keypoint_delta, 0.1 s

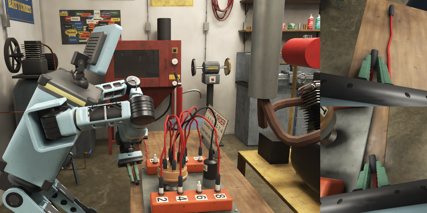R -115 592 1177, 28 70 -65, -92 0 -39, 14. L -136 592 1671, -4 71 71, 100 0 6, 14. Base. Camera 1407, 0 22 98, 100 1 0

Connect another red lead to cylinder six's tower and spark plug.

R500499499486500495511500506 L501499501486501498515501499 B500500500
